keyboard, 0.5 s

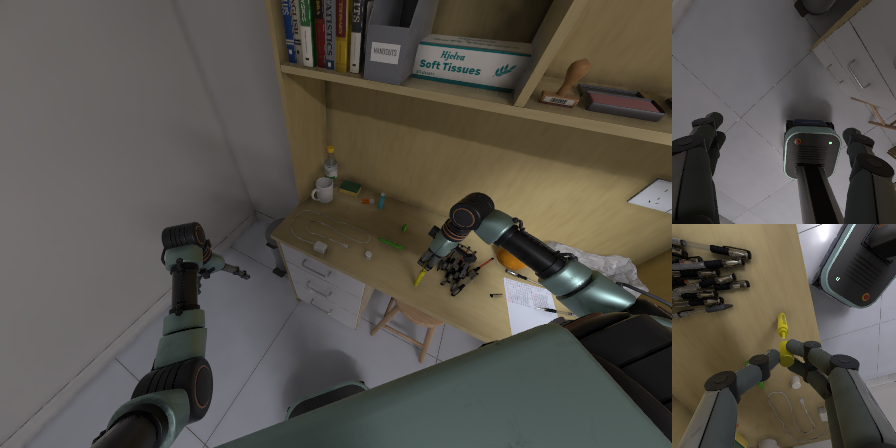R 282 600 364, -11 99 5, -69 -4 -72, 5, tips 0 -12 145, 12 10 146, -12 10 147. L -367 669 327, 0 100 0, 96 0 28, 126, tips 0 75 145, 12 -74 147, -12 -74 147. Camera 1512, 0 76 65, 100 0 0

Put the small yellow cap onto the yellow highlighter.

R> f4 x5
